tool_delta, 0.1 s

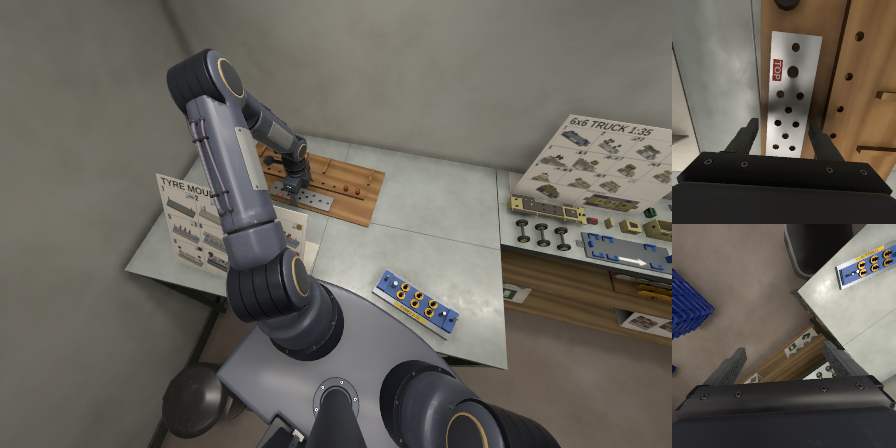R 558 419 -13, 0 100 0, -62 0 78, 110. L -127 759 536, -1 100 -1, 33 1 94, 72. Base. Head 35 61. Camera 1577, 0 88 48, 100 0 0

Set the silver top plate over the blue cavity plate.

R500500500 L501503512500499501500 B500500500 E499499
